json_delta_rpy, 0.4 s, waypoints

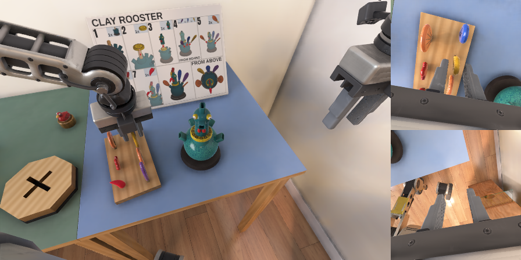R 390 -175 231, 0 0 -100, 42 -91 0, 37. L 376 243 86, 14 11 -98, 60 -80 0, 26. Base. Head 13 50. Camera 115 18 467, 62 15 -77, 23 -97 0

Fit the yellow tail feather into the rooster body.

{"right": {"position": {"x": -0.3, "y": -0.1, "z": 0.4}, "rotation": {"roll": 0.0, "pitch": -0.2, "yaw": -0.3}}, "left": {"position": {"x": 0.9, "y": 0.2, "z": -3.0}, "rotation": {"roll": -0.6, "pitch": 0.2, "yaw": 0.0}}, "base": {"forward": -0.5, "left": 0.1, "turn_left": 0.0}, "head": {"pan": -0.6, "tilt": -0.2}}
